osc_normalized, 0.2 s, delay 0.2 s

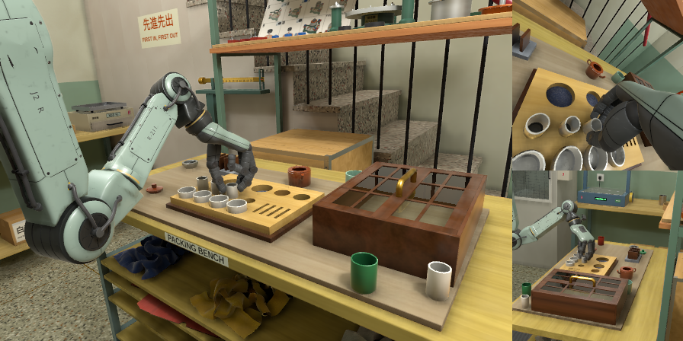R 515 -33 73, -4 -4 -100, 77 -64 0, 24, tips 20 31 149, 31 74 150, 8 73 150, -13 52 68. Base. Camera -151 -499 351, 82 49 -29, 50 -87 -5

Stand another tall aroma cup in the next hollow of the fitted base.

[0.000, 0.000, 0.000, 0.000, 0.000, 0.000, 0.52, -0.001, -0.015, 0.002, 0.001, 0.014, 0.001, 0.000, 0.014, 0.001, 0.000, 0.000, 0.000, 0.000, 0.000, 0.000]
